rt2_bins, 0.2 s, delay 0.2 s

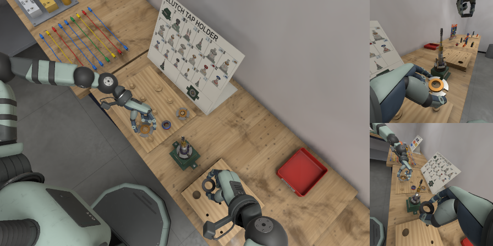R 402 -252 270, -25 37 -90, 83 56 0, 17, tips 13 19 104, 13 60 105, 5 38 53, -8 37 47. L 436 48 121, -49 -52 -70, -73 68 0, 35, tips 12 -6 104, 12 -71 105, 6 -38 53, -9 -36 47. Base. Camera 325 -253 847, 28 26 -93, 63 -77 -3

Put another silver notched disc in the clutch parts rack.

0 128 128 128 128 128 128 250 128 128 128 128 128 128 128 128 128 128 128 128 128 128 115 128 128 128 191 128 128 128 128 128 128 128 128 128 128 128 128 128 128 128
